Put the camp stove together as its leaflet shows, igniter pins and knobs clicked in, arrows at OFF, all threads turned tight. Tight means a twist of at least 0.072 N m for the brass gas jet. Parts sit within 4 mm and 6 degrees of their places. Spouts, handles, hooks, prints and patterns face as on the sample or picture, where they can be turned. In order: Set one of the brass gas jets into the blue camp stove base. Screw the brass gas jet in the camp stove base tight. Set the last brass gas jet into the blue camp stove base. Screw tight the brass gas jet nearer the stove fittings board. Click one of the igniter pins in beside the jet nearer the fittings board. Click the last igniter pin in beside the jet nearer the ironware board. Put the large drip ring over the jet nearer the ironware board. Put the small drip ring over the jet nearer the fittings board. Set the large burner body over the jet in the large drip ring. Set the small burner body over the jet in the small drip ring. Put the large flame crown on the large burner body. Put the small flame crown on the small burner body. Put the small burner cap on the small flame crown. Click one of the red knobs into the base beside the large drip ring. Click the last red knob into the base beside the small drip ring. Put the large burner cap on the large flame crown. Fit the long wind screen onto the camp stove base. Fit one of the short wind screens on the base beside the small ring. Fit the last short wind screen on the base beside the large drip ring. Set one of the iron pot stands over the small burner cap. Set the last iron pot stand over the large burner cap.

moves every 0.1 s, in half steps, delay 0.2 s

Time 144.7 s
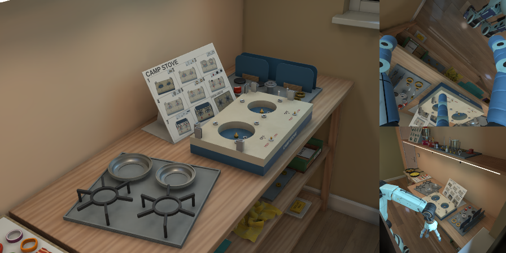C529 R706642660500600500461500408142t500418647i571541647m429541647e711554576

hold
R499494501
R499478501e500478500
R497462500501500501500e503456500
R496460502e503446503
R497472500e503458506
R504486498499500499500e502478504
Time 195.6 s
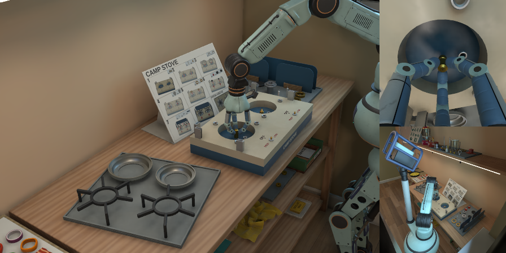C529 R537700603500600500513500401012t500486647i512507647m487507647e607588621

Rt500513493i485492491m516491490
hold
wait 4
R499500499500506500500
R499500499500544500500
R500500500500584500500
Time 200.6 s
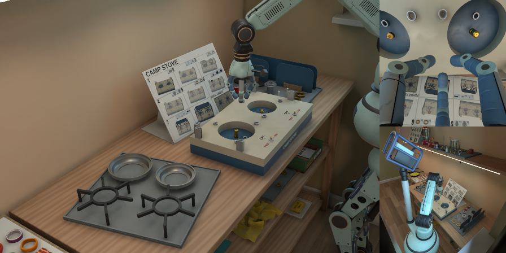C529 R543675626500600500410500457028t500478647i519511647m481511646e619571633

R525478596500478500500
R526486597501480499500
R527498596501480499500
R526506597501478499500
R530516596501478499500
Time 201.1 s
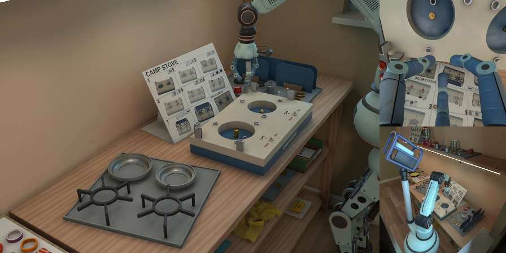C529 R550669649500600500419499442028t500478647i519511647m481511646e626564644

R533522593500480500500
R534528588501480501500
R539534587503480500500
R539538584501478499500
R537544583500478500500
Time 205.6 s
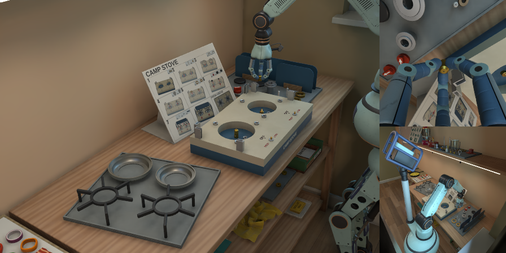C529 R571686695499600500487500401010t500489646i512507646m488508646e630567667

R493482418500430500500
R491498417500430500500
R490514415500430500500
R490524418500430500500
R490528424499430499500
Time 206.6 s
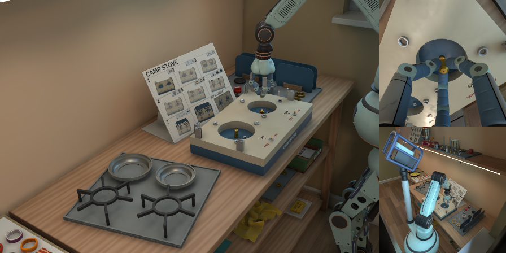C529 R567688654500600500592500461010t500489646i512507646m488508646e628563648

R498508484500492500500
R500504492
R500502497
hold
Ri484492490
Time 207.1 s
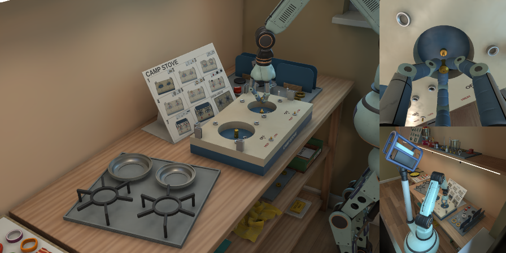C529 R567691649500600500597500475010t500489646i512507646m488508646e626564645

hold
hold
R500516500
R500532503
R500534503
R499526501
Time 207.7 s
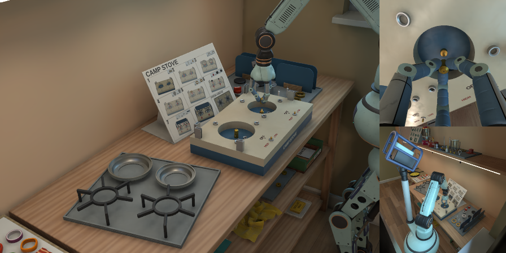C529 R567693649500600500597500475010t500489646i511507646m487508646e625565645

R500520500
R500514500
R500506500
R500502500
hold
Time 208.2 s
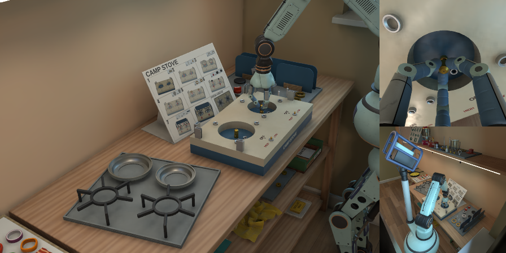C529 R567700649500600500597500475010t500489646i511507646m487508646e621569646

hold
Rt500506497i492495496m508495496
Rt500499500i499500500m501500500
Rt500498500i502501500m498501500
Rt500496500i503502500m497502500
Rt500493500i505503500m495503500
Ri505502500m495502500
Ri502501500m499500500
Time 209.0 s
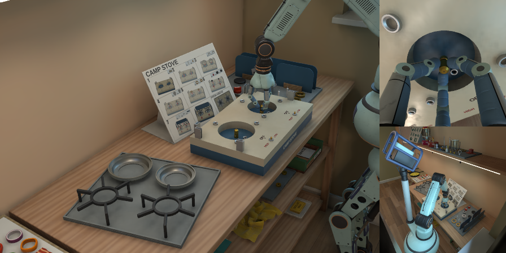C529 R567700649500600500597500475016t500486647i514509647m485509646e621569646

hold
R503500500
R504500498
Rt500505500i496497500m504498500
R501500499
Rt500505500i496497500m504498500
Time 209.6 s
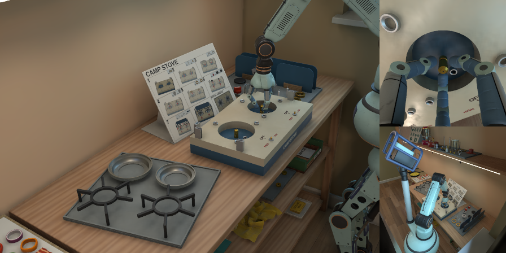C529 R567700649500600500597500475023t500481647i517510647m483510646e621569646

Rt500505500i495497500m504497500
Rt500501500m504497500
Rt500502499i499499499m501499499
Rt500507496i493496495m507496495
Rt500513493i486492491m514492491
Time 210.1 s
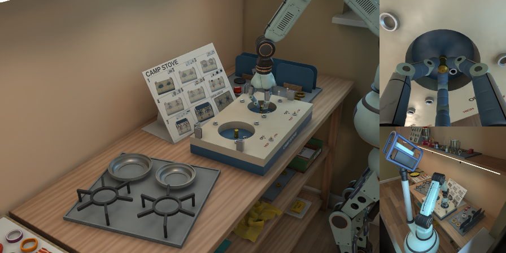C529 R567700649500600500597500475013t500486647i512507648m487508647e621569646

Rt500515492i482490489m518490489
Rm517490490
hold
Ri484491490
R500498500500524500500
R500498500500566500500
R500498500500594500500
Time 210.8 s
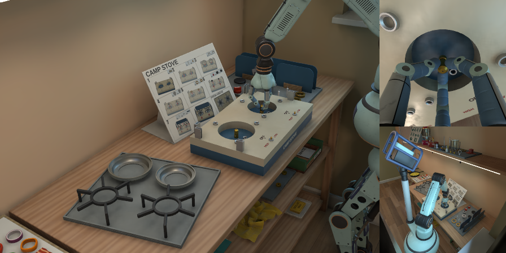C529 R567700649500600500596500472010t500487646i511506646m488507646e621569646

R500498500500602500500
R500498500500604500500
R500498500500602500500
R500498500500604500500
R500498500500604500500
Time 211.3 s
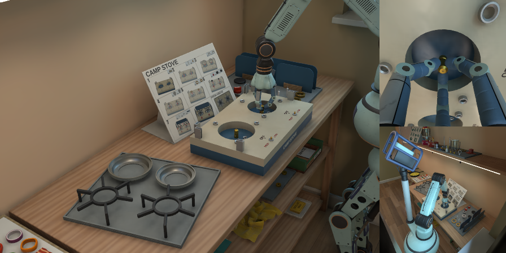C529 R567700649500600500539500408010t500488646i511506646m488507646e621569646

R500498500500604500500
R500500500500602500500
R499500501500602500500
R499498501500602500500
R499498501500602500500
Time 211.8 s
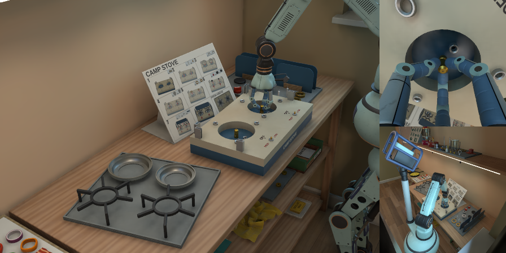C529 R567700649500600500445500416010t500488646i511506646m488507646e621569646

R499500501499602501500
R500500500499604501500
R499498501500604500500
R499500501500604500500
R499500501500604500500
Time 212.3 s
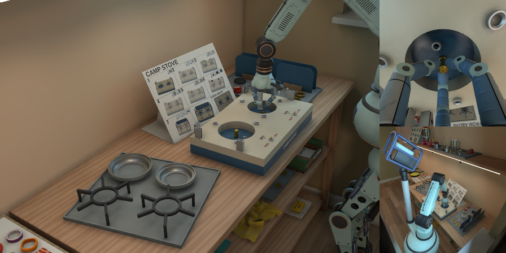C529 R567700649500600500400500498010t500488646i512506646m489507646e621569646

R500498503500604500500
R499500501500604500500
R500500500500602500500i482492490m515490491
R501500501500604500500
R500500503500602500500
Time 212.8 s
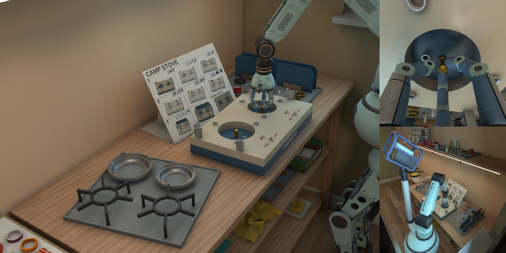C529 R567700649500600500435500576010t500487646i512505646m489507646e621569645

R500500503500602500500
R501500501500604500500
R501500501500604500500
R501500501500602500500
R501500501500602500500
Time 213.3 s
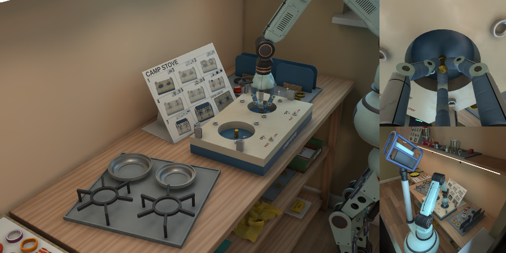C529 R567700649500600500537500593010t500487646i511506646m488507646e621569646

R501500501500602500500
R501500501500602500500
R501500501500580500500t500507497i491496496m508495496
R500500500500538500500t500499500i500499500m501500500
Rt500498500i502501500m498501500
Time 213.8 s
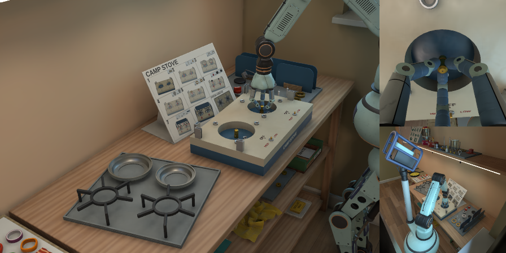C529 R567700649500600499597500524010t500487646i511506646m488506646e621569646

R500500500t500496500i503502500m497502500
Rt500496499i503502499m496502499
Ri503502500
Rt500498500m498501500
Ri502502501
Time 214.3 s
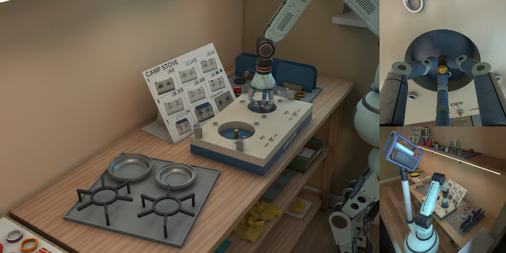C529 R567700649500600500599500515017t500483646i514507646m485508646e621569646

hold
Ri501501500
R500500500500476500500
R500500500500432500500
R500500500500400500500
R500500500500390500500
R500500500500390500500
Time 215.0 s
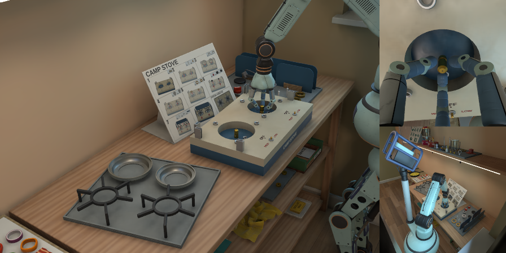C529 R567700649500600500592500538023t500481646i517510646m483509646e621569646

R500500500500390500500
R500500500500392500500
R500500500500392500500
R500500500500390500500
R500500500500388500500
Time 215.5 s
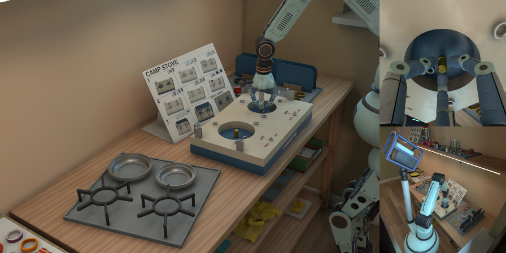C529 R567700649500600500514500599023t500481646i517510646m483509646e621569646

R500500500500390500500
R500500500500390500500
R500500500500390500500
R500500500500392500500
R500500500500390500500
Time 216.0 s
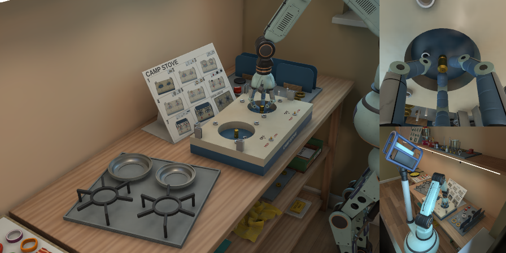C529 R567700649500600500421500561023t500481646i517510646m483509646e621569646

R500500500500390500500
R500500500500390500500
R500500500500390500500
R500500500500390500500
R500500500500390500500
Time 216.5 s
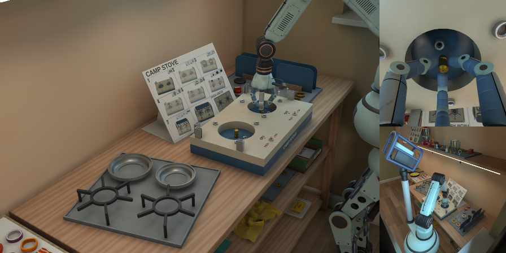C529 R567700649500600500404500472023t500481646i517510646m483509646e621569646

R500500500500388500500
R500500500500388500500
R500500500500390500500
R500500500500392500500
R500500500501390501500
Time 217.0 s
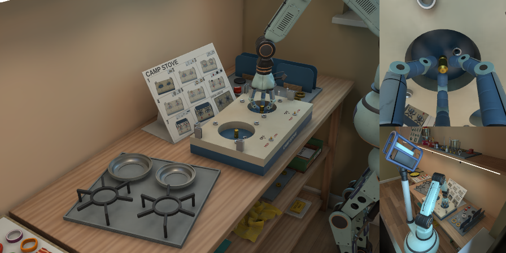C529 R567700649500600500487500401023t500481646i517510646m483509646e621569646

R500500500501390501500
R500500500500388500500t500505500i496498500m504498500
R500500500500390500500
R500500500500414500500t500505500i496498500m504498500
R500500500500460500500t500505500i496498500m504498500
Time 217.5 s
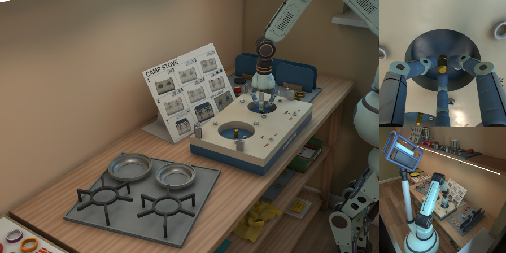C529 R567700649500600500579500439021t500482646i516509646m484509646e621569646

Rt500499500i496498500m504498500
Rt500501500i499499500m501500500
Rt500506497i493496496m507496496
Rt500513494i487493492m513493492
Rt500515492i483490489m518490489
hold
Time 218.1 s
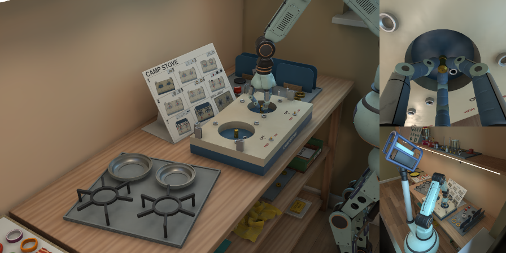C529 R567700649500600500596500473012t500486647i512507647m487507647e621569646

Rt500510495i489493493m512494493
R500498500500524500500
R500498500500568500500
R501500501500600500500m511493493
R501500501500610500500t500511495i487493492m513492492
R500498500500610500500t500512494i485492491m515491491
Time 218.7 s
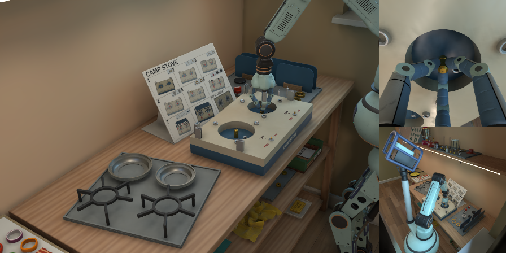C529 R567700649500600500582500443010t500487646i512506646m488507646e621569646

R500498500500610500500t500513493i484491490m517490490
R500498500500610500500
R500498500500612500500
R500498500500610500500
R500498500500608500500
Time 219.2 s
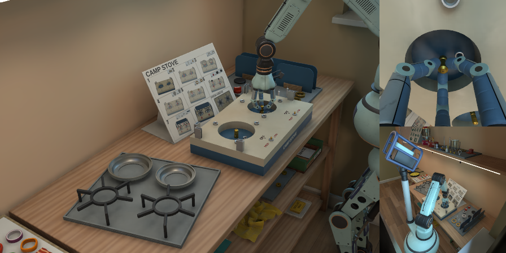C529 R567700649499600500491500400010t500488646i511507646m488507646e621569646

R500498500500610500500
R499498501500612500500
R499498501499610501500
R499498501499608501500
R499498501500610500500
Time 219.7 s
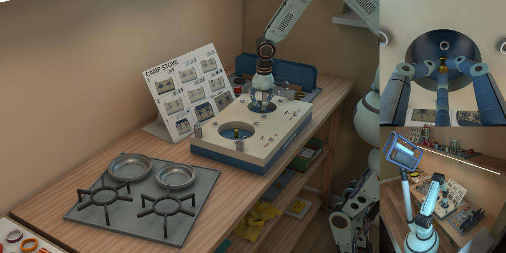C529 R567700649500600501409500458010t500488646i512506646m489507646e621569645

R499498501500612500500
R499498501500612500500
R499498501500610500500
R501498501500610500500
R501498501500612500500
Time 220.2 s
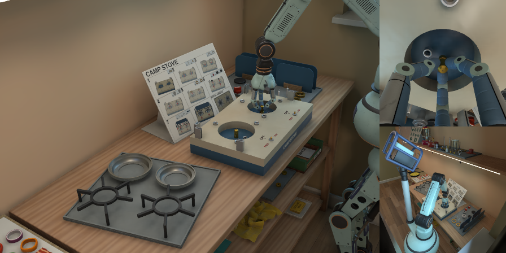C529 R567701649500600501418500557010t500487646i512506646m489506646e621569645

R501498501500610500500
R501498501500610500500
R501498501500610500500
R501498501500612500500
R501498501500610500500
